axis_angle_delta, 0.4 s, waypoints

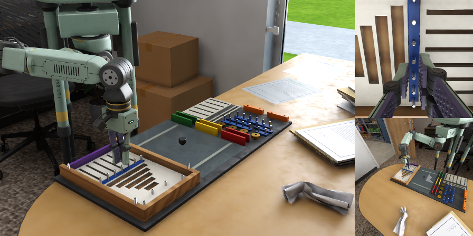R 680 54 74, 0 0 -100, -79 -62 0, 12. Base. Camera 1732 -3 668, -89 18 -42, 21 98 -1

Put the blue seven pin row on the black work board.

position: -0.1 0.1 -2.3; rotation: 0.42 -0.41 0.81 0.1
base: 0.0 0.0 0.0
